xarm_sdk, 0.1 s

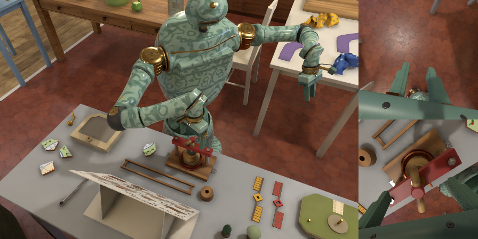R 437 -212 175, 0 0 -100, -96 -29 0, 100. L 473 373 202, 34 8 -94, 21 -98 0, 30. Base. Camera 1016 -544 1008, -61 29 -73, 44 90 -1
right.set_servo_cartesian([437.4, -211.8, 174.6, -179.8, -0.3, -72.9])
right.set_gripper_position(772)
left.set_servo_cartesian([473.4, 372.9, 201.9, -179.9, -20.3, 12.4])
left.set_gripper_position(232)
base.move(0.0, 0.0, 0.0)

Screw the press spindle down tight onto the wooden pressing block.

right.set_servo_cartesian([437.0, -212.0, 174.1, -179.8, -0.3, -72.9])
right.set_gripper_position(463)
left.set_servo_cartesian([473.4, 372.9, 201.8, -179.9, -20.3, 12.4])
